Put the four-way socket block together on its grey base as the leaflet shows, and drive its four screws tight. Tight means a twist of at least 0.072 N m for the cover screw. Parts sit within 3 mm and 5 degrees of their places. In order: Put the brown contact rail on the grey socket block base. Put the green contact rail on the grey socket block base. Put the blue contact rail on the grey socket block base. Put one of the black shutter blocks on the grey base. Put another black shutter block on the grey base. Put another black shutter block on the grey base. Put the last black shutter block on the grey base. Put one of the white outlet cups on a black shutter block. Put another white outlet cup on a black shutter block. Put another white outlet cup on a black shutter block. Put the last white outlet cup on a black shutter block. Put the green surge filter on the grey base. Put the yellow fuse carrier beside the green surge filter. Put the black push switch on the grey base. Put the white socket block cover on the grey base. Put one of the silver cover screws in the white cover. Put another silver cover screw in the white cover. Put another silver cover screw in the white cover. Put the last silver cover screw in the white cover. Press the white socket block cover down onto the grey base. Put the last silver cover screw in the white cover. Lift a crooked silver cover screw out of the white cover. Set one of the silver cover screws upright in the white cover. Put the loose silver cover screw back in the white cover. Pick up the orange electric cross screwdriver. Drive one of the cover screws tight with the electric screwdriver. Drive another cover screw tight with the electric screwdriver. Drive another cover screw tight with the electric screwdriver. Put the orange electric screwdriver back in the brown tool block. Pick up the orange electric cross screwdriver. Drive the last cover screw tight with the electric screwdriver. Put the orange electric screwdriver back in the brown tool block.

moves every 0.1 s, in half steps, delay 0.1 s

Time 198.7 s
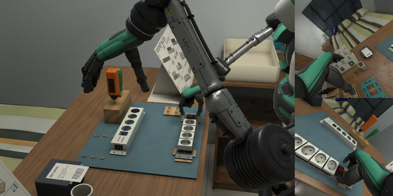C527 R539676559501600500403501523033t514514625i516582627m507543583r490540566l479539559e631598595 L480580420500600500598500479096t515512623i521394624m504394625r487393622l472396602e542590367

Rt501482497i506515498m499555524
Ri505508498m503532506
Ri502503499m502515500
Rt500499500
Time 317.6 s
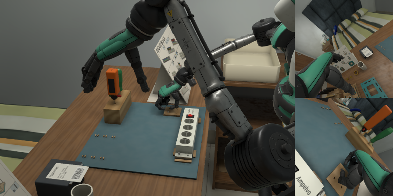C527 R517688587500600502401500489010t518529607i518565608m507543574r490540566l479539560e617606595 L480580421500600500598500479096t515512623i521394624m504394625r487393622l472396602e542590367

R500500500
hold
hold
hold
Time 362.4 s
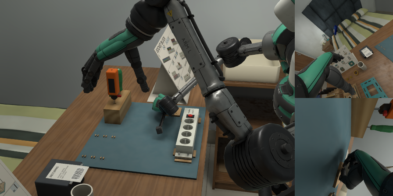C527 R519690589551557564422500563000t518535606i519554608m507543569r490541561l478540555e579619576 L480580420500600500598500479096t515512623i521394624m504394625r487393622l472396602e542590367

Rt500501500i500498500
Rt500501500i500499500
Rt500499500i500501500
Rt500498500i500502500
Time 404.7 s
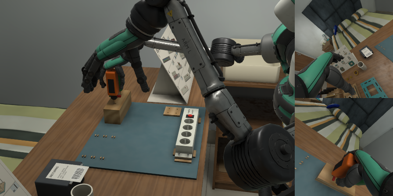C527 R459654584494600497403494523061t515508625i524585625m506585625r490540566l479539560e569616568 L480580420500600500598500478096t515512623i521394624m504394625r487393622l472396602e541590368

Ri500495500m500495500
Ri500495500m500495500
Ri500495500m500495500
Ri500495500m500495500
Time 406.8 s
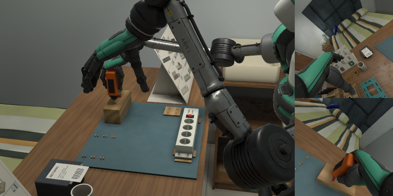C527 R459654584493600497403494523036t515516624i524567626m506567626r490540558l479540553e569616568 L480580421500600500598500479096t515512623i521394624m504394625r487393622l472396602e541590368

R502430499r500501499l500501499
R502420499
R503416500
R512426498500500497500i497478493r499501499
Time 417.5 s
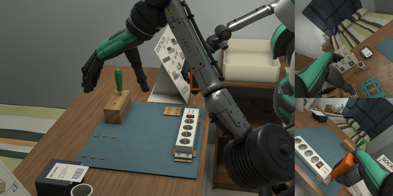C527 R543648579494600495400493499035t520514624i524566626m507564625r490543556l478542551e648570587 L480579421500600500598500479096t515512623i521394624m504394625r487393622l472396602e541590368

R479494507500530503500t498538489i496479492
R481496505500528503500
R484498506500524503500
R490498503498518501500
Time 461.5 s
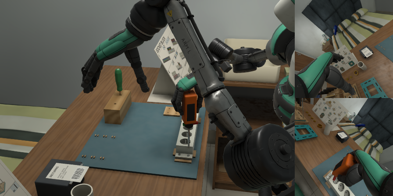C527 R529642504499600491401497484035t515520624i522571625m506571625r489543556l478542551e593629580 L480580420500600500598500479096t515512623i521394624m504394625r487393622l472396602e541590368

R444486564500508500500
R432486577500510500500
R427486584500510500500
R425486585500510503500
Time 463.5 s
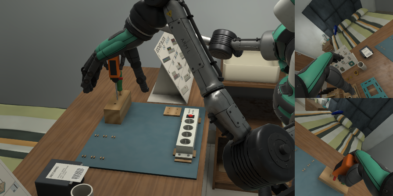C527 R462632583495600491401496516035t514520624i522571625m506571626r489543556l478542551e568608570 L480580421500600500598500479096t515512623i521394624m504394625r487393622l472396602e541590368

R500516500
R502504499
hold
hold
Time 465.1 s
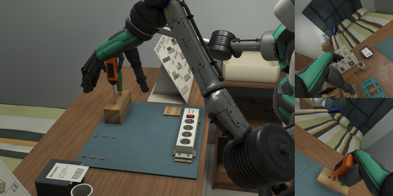C527 R460636583493599492403495522035t514520624i522571625m506571626r489543556l478542551e568610569 L480580421500600500598500479096t515512623i521394624m504394625r487393622l472396602e541590368

R502510499
hold
hold
hold
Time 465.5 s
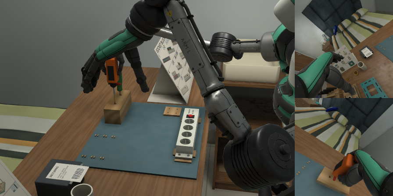C527 R460638583493600493403495524035t514520624i522571625m506571626r489543556l478542551e568611570 L480580421500600500598500479096t515512623i521394624m504394625r487393622l472396602e541590368

hold
hold
hold
R501496502
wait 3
R502512499
R502530499t503536488i499481494m500481492
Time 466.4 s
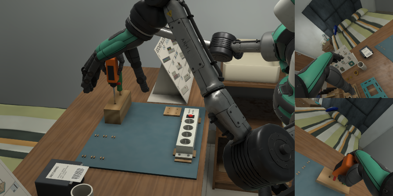C527 R460638583493600493403495524035t514520624i522571625m506571626r489543556l478542551e568611570 L480580421500600500598500479096t515512623i521394624m504394625r487393622l472396602e541590368

R502548499
R500552500
R500552500
R500542500t502528492i499486496m500486495
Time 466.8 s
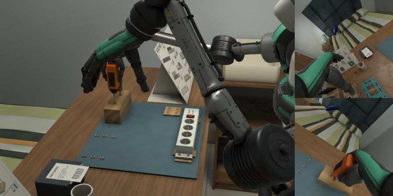C527 R460647583493600493403495524036t514520624i522570625m506571625r489543556l478542551e569615569 L480580421500600500598500479096t515512623i521394624m504394625r487393622l472396602e541590368

R502524499t501510498i500495499m500495498
Rt500499500i500501500m500501500
Rt500499500i500502500
Rt500499500i499502500m500502500
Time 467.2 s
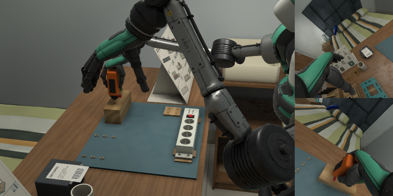C527 R460653583493600493403495524038t514518624i523571625m506572625r489543556l478542551e570617569 L480580421500600500598500479096t515512623i521394624m504394625r487393622l472396602e541590368

Rt500499500i500502500m500502500
Rt500495500i500505500m500505500r500499501l500499501
Rt501492500i501511500m500510500r500500503l500500503
Rt501491500i501512500m500511500r500498506l500499503
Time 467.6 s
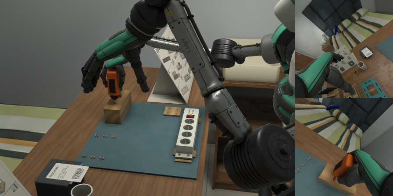C527 R460653583493600493403495524044t514515624i523574625m506575626r489543557l478542551e570617569 L480580421500600500598500479096t515512623i521394624m504394625r487393622l472396602e541590368

Rt501495500i501507500r500499503l501498505
Rr501497504l501499503
Rr501498503l500500503
Rr500500504l500500502
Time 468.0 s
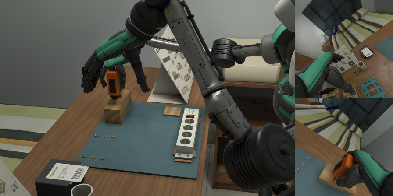C527 R460653583493600493403495524063t515507624i524585625m507586626r490541562l478540556e570617569 L480580420500600500598500479096t515512623i521394624m504394625r487393622l472396602e541590368

Rt500501500r500500502
Rr500501502l501499502
Rr500500501
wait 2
R500482500
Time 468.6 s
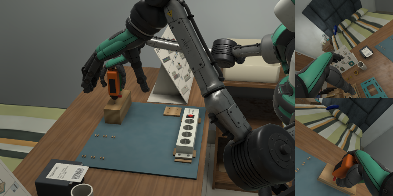C527 R460653583493600493403495524062t515508624i524585625m507586626r490540566l479539559e570617569 L480580420500600500598500479096t515512623i521394624m504394625r487393622l472396602e541590368

R500462500
R500436500
R502422499
R500410500e491456505
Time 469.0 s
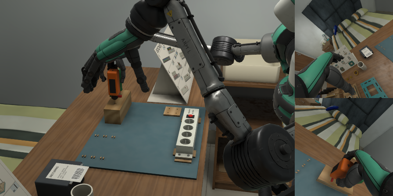C527 R460644583493599493403495524062t515508624i524585625m507586626r490540566l479539559e569615569 L480580421500600500598500479096t515512623i521394624m504394625r487393622l472396602e541590368

R503412500
R516428497
R535448492502500499500
R565466488505498496500
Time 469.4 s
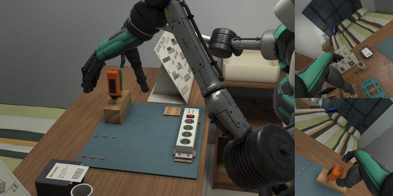C527 R462629583493600493403495524062t515508624i524585625m507586626r490540566l479539559e568608570 L480580420500600500598500478096t515512623i521394624m504394625r487393622l472396602e541590368

R593478483506498492500
R606486477508498491500
R601490478506498492500
R578496482505498493500
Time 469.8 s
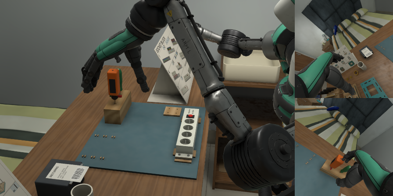C527 R480624579496600499403497523062t515508624i524585625m507586626r490540566l479539559e580612580 L480580421500600500598500478096t515512623i521394624m504394625r487393622l472396602e541590368

R552502488502500493500
R526504494
R509504498500500497500
R502502499
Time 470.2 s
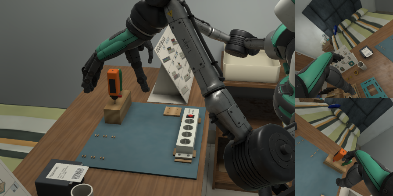C527 R489624577499600500403499523062t515508624i524585625m507586626r490540566l479539559e588613584 L480580420500600500598500479096t515512623i521394624m504394625r487393622l472396602e541590368

hold
hold
hold
hold
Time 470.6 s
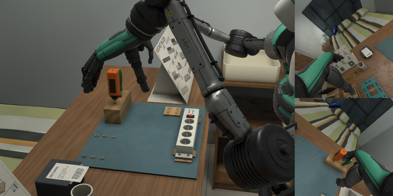C527 R490624576500600500403500523062t515508624i524585625m507586626r490540566l479539559e588613584 L480580420500600500598500478096t515512623i521394624m504394625r487393622l472396602e541590368

hold
hold
hold
hold
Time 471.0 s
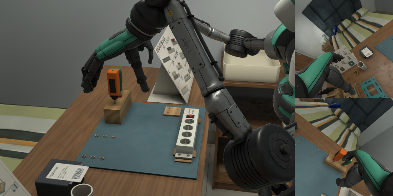C527 R489624576500600500403500523062t515508624i524585625m507586626r490540566l479539559e588613584 L480580421500600500598500478096t515512623i521394624m504394625r487393622l472396602e541590368

done
